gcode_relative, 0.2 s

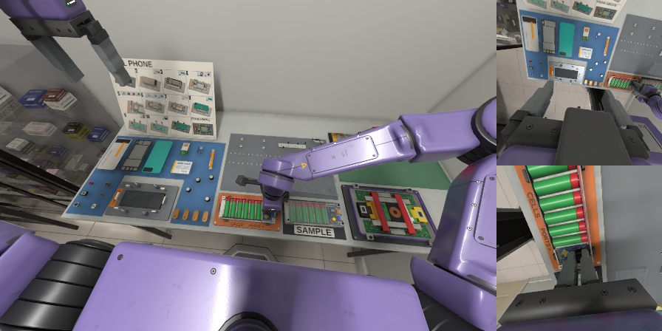R 306 -34 849, 0 0 -100, 100 4 0, 12. L 406 346 1198, 0 0 -100, 0 -100 0, 94. Base. Head 7 58. Camera 119 9 1382, 53 7 -85, 12 -99 0

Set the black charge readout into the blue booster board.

T1 G91 G1 X0.1 Y0.0 Z-6.9 A0.0 B0.0 C0.0 S0.0
